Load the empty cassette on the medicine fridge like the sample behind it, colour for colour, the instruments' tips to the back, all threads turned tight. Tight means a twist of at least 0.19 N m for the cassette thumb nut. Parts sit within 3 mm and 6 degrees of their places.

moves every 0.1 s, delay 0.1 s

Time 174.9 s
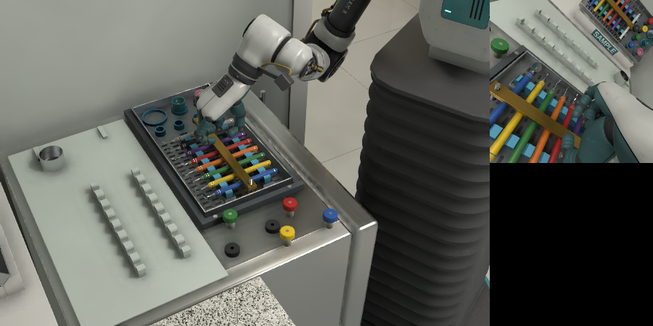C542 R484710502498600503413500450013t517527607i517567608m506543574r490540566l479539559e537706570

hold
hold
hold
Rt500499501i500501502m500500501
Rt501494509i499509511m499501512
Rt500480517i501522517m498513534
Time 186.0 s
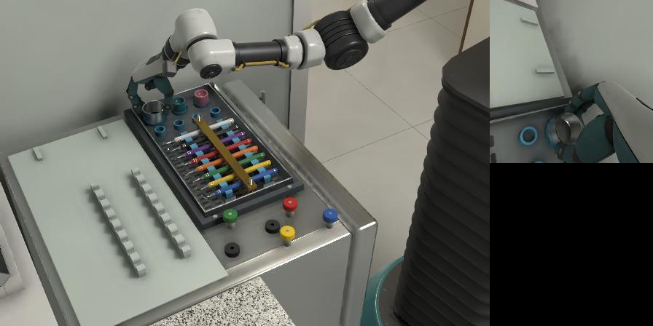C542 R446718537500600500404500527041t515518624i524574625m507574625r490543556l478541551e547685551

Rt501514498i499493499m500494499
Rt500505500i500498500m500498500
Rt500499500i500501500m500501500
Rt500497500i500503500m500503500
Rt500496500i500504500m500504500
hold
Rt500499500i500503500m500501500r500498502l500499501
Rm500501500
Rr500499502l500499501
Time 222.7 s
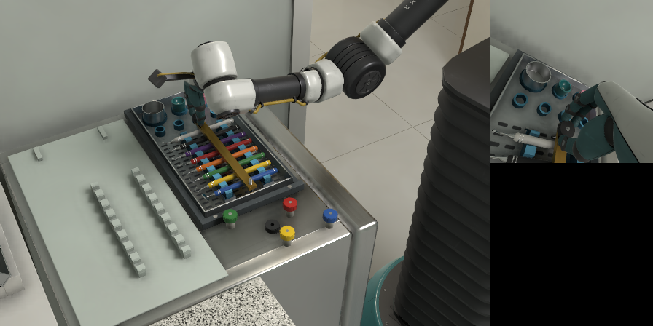C542 R471714526499600504474496596017t515529625i524560625m506562625r490543556l478542551e552687528

R501497499500499500500t501506499i499497499m500497499
R501497499500496500500t499499500i501500500m500501500
R501498500500479500500t499497500i501502500m500503500
R501498500500458500500t500496500i500503500m500504500
R503499500500446500500i500503500
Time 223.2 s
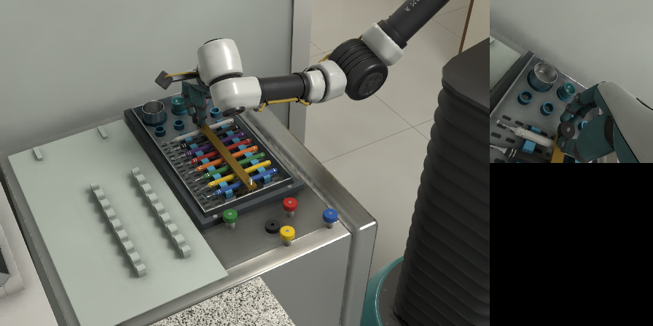C542 R471714526498600503445497584024t514525625i524563625m506565625r490543556l478542551e556693534

R503498501500444500500t500500499i500503500r500499501l500499501
R502498500500443500500t501502500r500499502
R501498499500444500500r500498506l501498505
R501499499500445500500i499501500r500499504l501499503
R502499500499446500500t500501500l501499506
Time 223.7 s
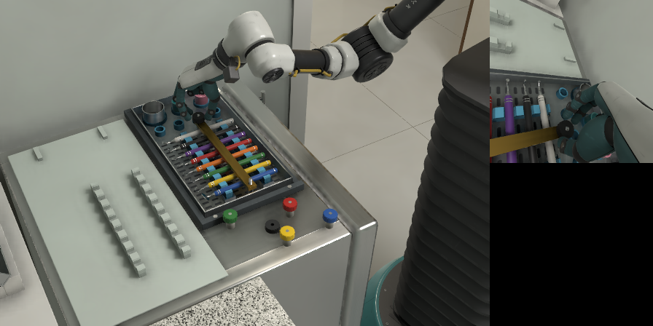C542 R471714526496600501400496497025t515526625i524566625m506566626r490541561l479540555e561697565

R502498500499448499500r500498503
R502498500499451499500r500498503
R501498500499454499500r500499503
R500498500499456500500l500500501
R500498501499457499500
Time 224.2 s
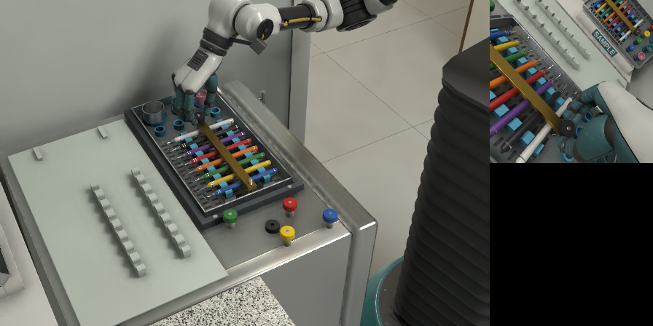C542 R472714526497600498440497420025t515526625i523566625m506566626r490539564l479539559e554681585

R500498501499456499500r500501501
R500498500499455500500
R501498499499456500500r500501501
R501498499500460500500
R501497500500463500500
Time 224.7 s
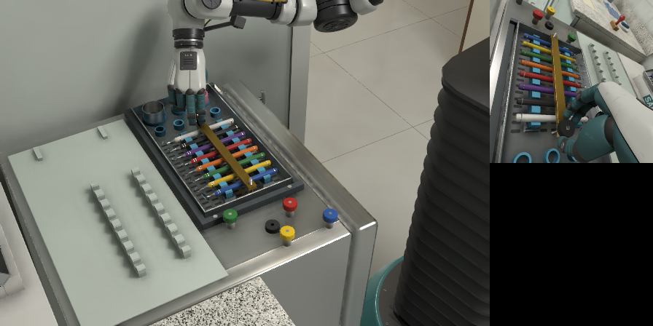C542 R471714526501600496513496401025t515526625i523566625m506567626r490540566l479539559e542675568

R502498500500465500500t500507500i500495500m500494500
R503497499500474500500
R503497499501484501500t500501500i500494500m500494500
R502498500501494501500i500499500
R502498501501503501500t500511497i500497499m500497498
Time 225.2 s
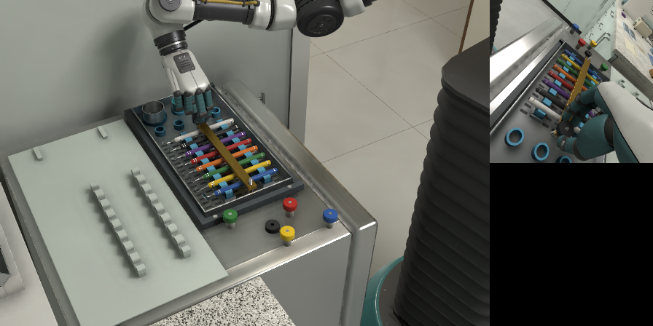C542 R471713525502600496551496414020t515526626i524562626m506561626r490540566l479539560e534665551

R502499502501516500500t501518495i499495498m500496497r500500497l500500497
R502499501501526500500t502522493i499492497m500493496l501500497
R502498501500530500500t503520494r500500497
R502498500500534501500t503518495i499491497r500500497l501501498
R502498500500540500500i498491497m500491497l500500498
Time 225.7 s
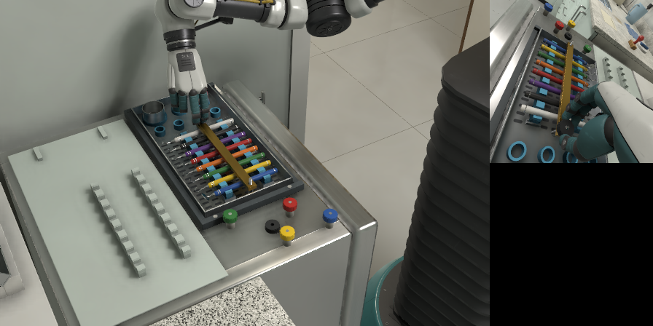C542 R471714526500600497509497400017t514530625i524562625m506562625r491540562l479540556e542676569

R503498500500544500500r500500497l500500498
R503498499500544501500t504518495r500500497l500500498
R502498499499544501500
R502498499499544501500m499491496r499501498l500501498
R502498498499546500500
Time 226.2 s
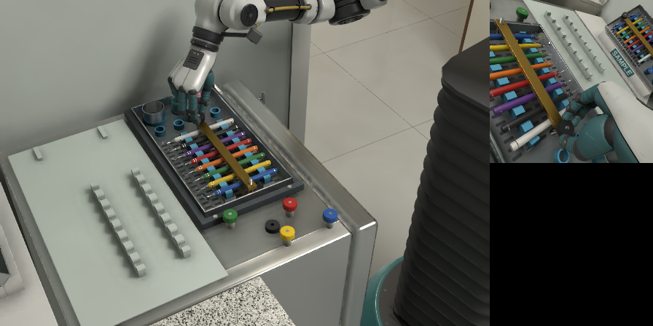C542 R471714526498600498435497424017t514530625i524563625m507561626r490540558l479540553e555681586

R502498498500547500500
R501498498500549501500t505518494r500501499l500501499
R501498498501551501500
R501497498501553501500
R500497498501556500500m500492497r500501499l500500499
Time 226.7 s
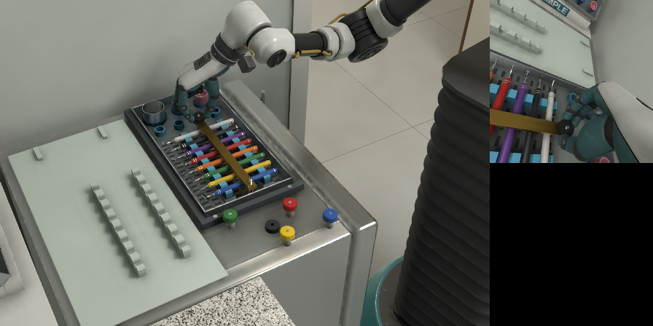C542 R471714526497600500400497503017t515530625i524563625m506561625r490542557l478542552e562697564

R500498499500557500500
R500497499501558500500
R500497498501558500500
R500497498501556500500
R500497499501544501500
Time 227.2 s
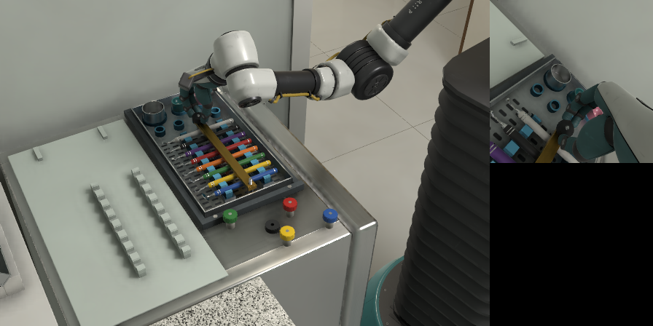C542 R472714526499600502451498587017t515529625i523562625m506560625r490542556l478542551e555692533

R500497499502526500500
R501497500501512500500
hold
hold
R500497499500499500500t502517495i499492498m500494497r500501500
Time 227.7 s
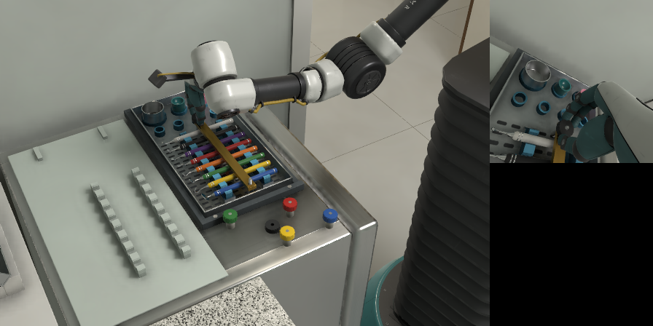C542 R472714526499600503473497596017t515529625i524562625m506560625r490542556l478542551e552687528

R499497499500493500500t501508498i500496499m500497499
R499497499500474500500t500499500i500501500m500501500r500499500
R500497500500455501500t500497500i500503500m500502500r500499500
R500497500500446501500t501496500i500504500m500504500
R501498500500444501500
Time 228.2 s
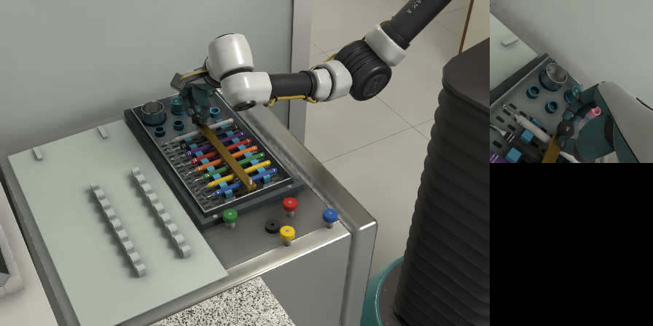C542 R471714526498600502427497568023t515526625i524565625m506563626r490542556l478542551e558696539

R502498500500444501500t500499500i500501500
R502498500500444500500t500501500m500502500r500499502l500499501
R502498499500444500500
R502498499500446500500r500499506l501498505
R502498500499448500500t500501500r500499504l501499504
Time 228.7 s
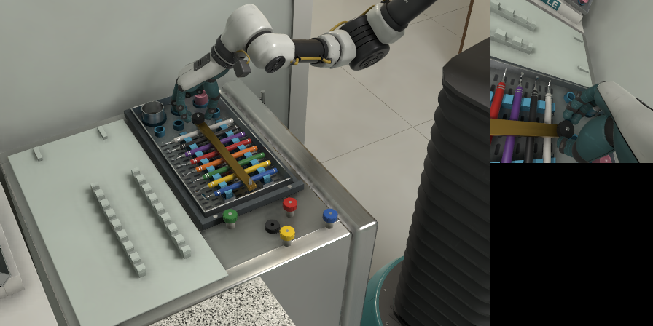C542 R471714525497600500404497473026t516526625i524566625m506566626r490541559l478540553e560693573

R501498500499451500500
R501498501499454500500r500500502l500500502
R500498501499456499500
R499497501499457499500r500500502l500500502
R500497500499456500500r500500502
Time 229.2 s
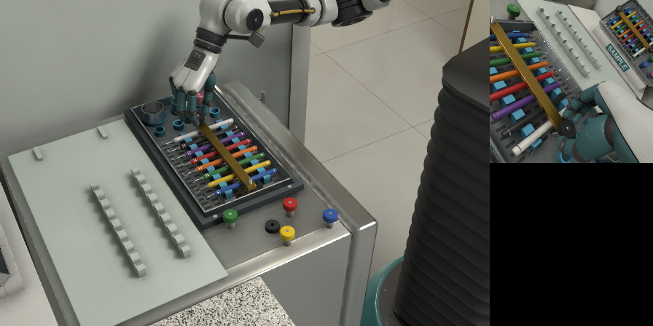C542 R471714526499600498456497410025t516526625i524566625m506567626r490540563l478539557e552679583

R501498500500455500500r500500502l500500502
R501498500500457500500r500500502
R501498499500461500500
R501498499500464500500l501500501
R502497499500467500500t499506500i500495500m500494500
